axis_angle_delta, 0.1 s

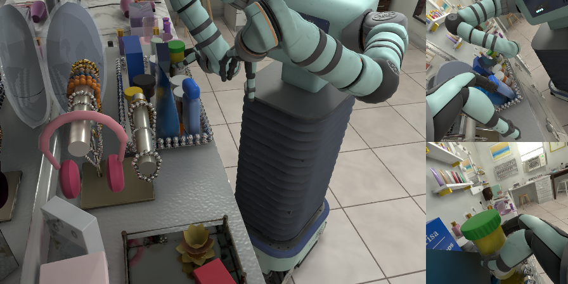R 319 -297 85, 50 -77 -39, -84 -55 2, 42, tips 13 11 104, 18 64 105, 4 67 105. L 523 89 240, -2 1 -100, 36 93 0, 79, tips 12 7 104, 17 -85 106, 4 -85 105. Camera 1097 476 648, -61 -48 -63, -64 77 3

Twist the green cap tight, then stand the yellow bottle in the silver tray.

right position: 0.0 0.0 -1.5; rotation: 0.96 0.00 0.27 0.1; gripper: 2.7; thumb: 0.2 3.7 -1.2; index: -0.1 -2.2 -0.6; middle: 0.1 -1.4 -0.4
left position: 0.0 0.0 0.0; gripper: 7.9; thumb: 0.0 0.0 0.1; index: 0.0 0.0 0.0; middle: -0.1 -0.1 0.0
